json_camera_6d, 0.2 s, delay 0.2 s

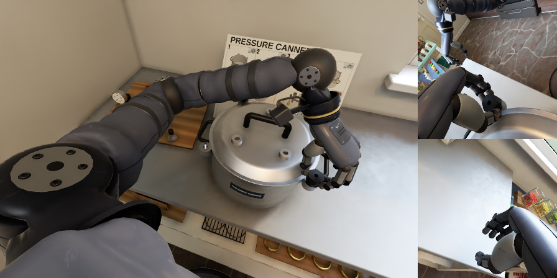R 510 260 384, 0 65 76, 43 -69 58, 34, tips 16 22 124, 21 71 125, 4 72 125, -13 72 121, -28 74 109. L 232 79 430, 0 65 76, -66 -57 49, 24, tips 22 -27 124, 23 -67 125, 5 -64 125, -10 -43 56, -22 -42 51. Base. Head 41 50. Camera 559, 0 -65 -76
{"right": {"position": [0.510, 0.260, 0.384], "rotation": [-0.901, -0.330, 0.282, 0.434, -0.688, 0.582], "gripper": 0.034, "thumb": [0.016, 0.022, 0.124], "index": [0.021, 0.071, 0.125], "middle": [0.004, 0.072, 0.125], "ring": [-0.013, 0.072, 0.121], "little": [-0.028, 0.074, 0.109]}, "left": {"position": [0.232, 0.079, 0.430], "rotation": [-0.751, 0.504, -0.426, -0.660, -0.573, 0.486], "gripper": 0.024, "thumb": [0.022, -0.027, 0.124], "index": [0.023, -0.067, 0.125], "middle": [0.005, -0.064, 0.125], "ring": [-0.010, -0.043, 0.056], "little": [-0.022, -0.042, 0.051]}, "base": [0.000, 0.000, 0.000], "head": [0.719, 0.869]}

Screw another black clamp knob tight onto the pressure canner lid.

{"right": {"position": [0.510, 0.260, 0.384], "rotation": [-0.901, -0.330, 0.282, 0.434, -0.688, 0.582], "gripper": 0.034, "thumb": [0.015, 0.022, 0.124], "index": [0.022, 0.072, 0.125], "middle": [0.004, 0.072, 0.125], "ring": [-0.013, 0.072, 0.121], "little": [-0.028, 0.074, 0.109]}, "left": {"position": [0.232, 0.080, 0.428], "rotation": [-0.779, 0.478, -0.404, -0.626, -0.594, 0.504], "gripper": 0.009, "thumb": [0.009, -0.061, 0.109], "index": [0.021, -0.050, 0.119], "middle": [0.005, -0.050, 0.118], "ring": [-0.011, -0.042, 0.056], "little": [-0.021, -0.042, 0.051]}, "base": [0.000, 0.000, 0.000], "head": [0.719, 0.869]}
